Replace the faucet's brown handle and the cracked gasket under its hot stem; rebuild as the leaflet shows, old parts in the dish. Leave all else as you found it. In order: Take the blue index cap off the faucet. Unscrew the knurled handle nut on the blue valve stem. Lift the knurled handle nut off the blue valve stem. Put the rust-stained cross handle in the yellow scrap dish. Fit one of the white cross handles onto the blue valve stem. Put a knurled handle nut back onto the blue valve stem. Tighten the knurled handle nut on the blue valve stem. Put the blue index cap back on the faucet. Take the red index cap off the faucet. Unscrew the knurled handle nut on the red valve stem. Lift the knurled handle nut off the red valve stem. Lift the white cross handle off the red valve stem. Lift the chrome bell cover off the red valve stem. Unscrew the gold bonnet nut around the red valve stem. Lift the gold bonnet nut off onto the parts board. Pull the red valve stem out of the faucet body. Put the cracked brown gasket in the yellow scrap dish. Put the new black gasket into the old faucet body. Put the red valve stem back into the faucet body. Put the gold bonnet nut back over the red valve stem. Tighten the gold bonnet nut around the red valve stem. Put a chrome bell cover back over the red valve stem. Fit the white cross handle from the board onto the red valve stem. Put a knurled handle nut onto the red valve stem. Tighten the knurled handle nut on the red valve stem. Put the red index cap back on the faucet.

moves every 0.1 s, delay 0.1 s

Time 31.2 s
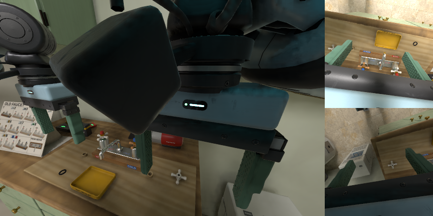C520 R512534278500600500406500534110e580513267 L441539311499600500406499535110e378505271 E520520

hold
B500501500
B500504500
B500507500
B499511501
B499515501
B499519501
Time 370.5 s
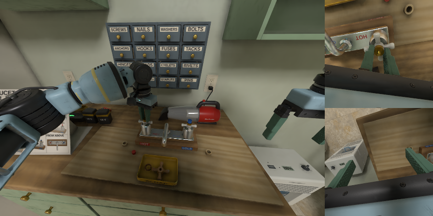C533 R588554300500600500401500513110e635527247 L483580353500600500414500551020e421539309 E507532

L500500500500501501514
hold
L500500500500501500500
hold
hold
hold
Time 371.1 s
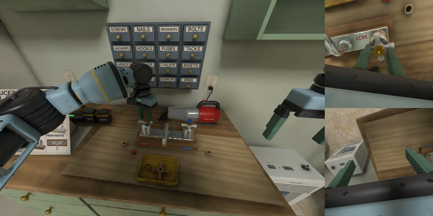C533 R588554300500600500401500513110e636527247 L483580353500600500414500552034e422539309 E507532

L500495500
L499491498
L494489490500496500500
L488492480500491500500
L483504471500489500500
L480518465500489500500
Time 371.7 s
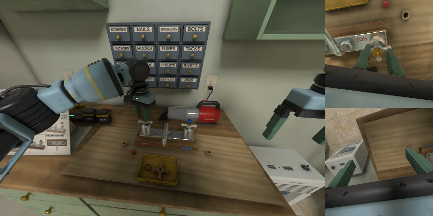C533 R588554300500600500401500513110e635527246 L480576349500600500411500546034e417537308 E507532

L481530466499489500500e467514489
L484537471499489500500e471515489
L488543479500489500500
L492544486500489500500
L495537492499489500500
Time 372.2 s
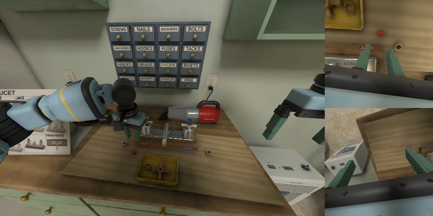C533 R588554300500600500401500513110e636527247 L471592333500600501404500527034e401545303 E507532

L498528496499490500500
L500515499500494500500
L500505500
hold
hold
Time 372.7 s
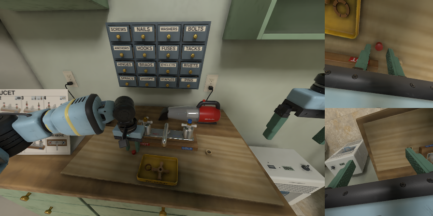C533 R588554300500600500401500513110e635527246 L470604330500600500401500513034e399552302 E507532

L500506500
L500512500
L500513500
L500510500
hold
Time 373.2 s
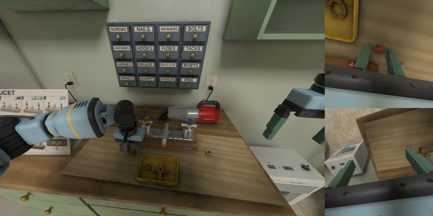C533 R588554300500600500401500513110e636527246 L470609330500600500401500513034e399554302 E507532

hold
L500500500500500499466
hold
L500500500500500500500
L500500500
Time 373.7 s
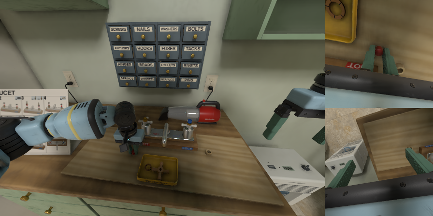C533 R588554300500600500401500513110e635527247 L470610330500600500401500513017e399554302 E507532

hold
hold
L500497500
L500491501
L501476502e501485501
L502460503
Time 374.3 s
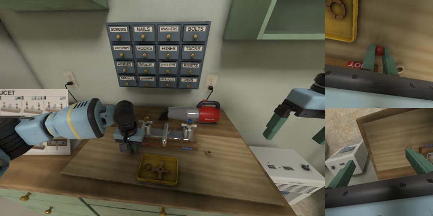C533 R588554300500600500401500513110e635526246 L470608330500600500401500513017e399554302 E507532

L505450508
L507448513
L511449521
L515454527
L519462534e536477511
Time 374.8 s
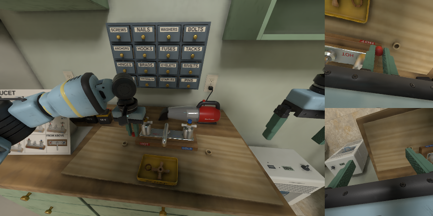C533 R588555300500600500401500513110e636527247 L473583337500600500401500513017e405542305 E507532

L521471538e540479510
L517487534
L513501525
L506505514
L502503505
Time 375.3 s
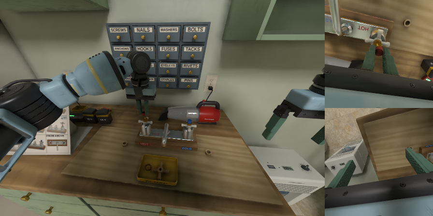C533 R588555301500600500401500513110e635527247 L482571354500600499401500513017e423534309 E507532

hold
hold
L499504496
L499507492
L499506494
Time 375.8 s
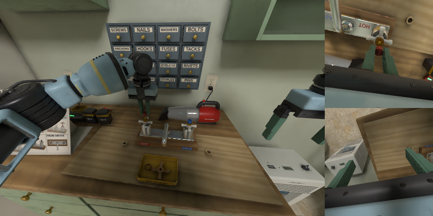C533 R588555301500600500401500513110e635527247 L483573354500600500401500513017e423535309 E507532

hold
hold
hold
L501501500
L500503500500500501500
L500505500
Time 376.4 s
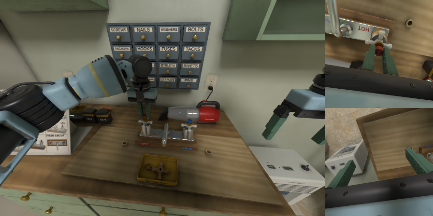C533 R588555301500600500401500513110e636527247 L483574353500600500401500513017e422536309 E507532

L500505500
L501505500
L500506500
L500506500
L500506500
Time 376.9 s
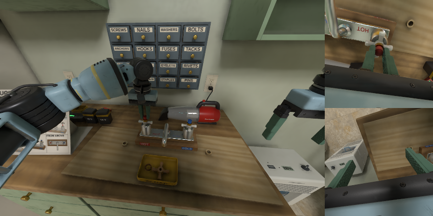C533 R588555301500600500401500513110e636527247 L483577353499600500401499513017e422537309 E507532

L501507500
L501510500
L500500501
L500500500
hold
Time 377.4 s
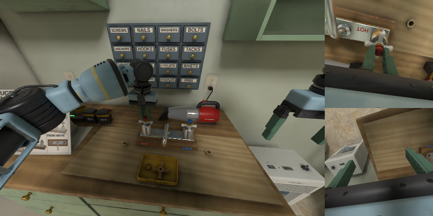C533 R588555301500600500401500513110e636527247 L483577353500600501401499513017e422538310 E507532

hold
hold
hold
L501500500500500500514
hold
hold
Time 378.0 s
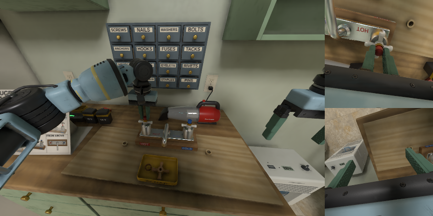C533 R588555300500600500401500513110e636527247 L483577353500600500401500513021e422538309 E507532

hold
hold
hold
L500489500
L498478499
L492468494e494479495
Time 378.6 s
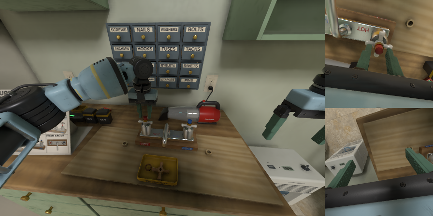C533 R588555300500600500401500513110e636527247 L483576353500600500401500513031e423537309 E507532

L483464487500500500540e483471490
L472468479500500500540e469471485
L465477474500500500540e461480481
L461485472500500500540e458485479
L460491471499500500540e458490477
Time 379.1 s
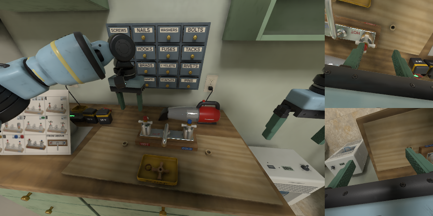C533 R588555301500600500401500513110e636527247 L472560345500600501401500514061e411525303 E507532

L460492470499500500535e458495475
L459496469
L459498469
L461499471
L468500476
